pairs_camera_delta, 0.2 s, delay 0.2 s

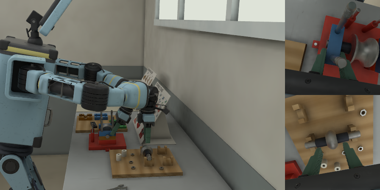R 20 196 1560, -3 98 20, 14 20 -97, 47. L -153 188 1758, -51 85 12, -13 -22 97, 28. Base. Camera 648, 3 -98 -22

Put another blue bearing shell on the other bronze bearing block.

R: position x=+0 y=+0 z=+0 | L: position x=-1 y=+2 z=+1 grip=+10 | base forward=+0 left=+0 turn_left=+0.0
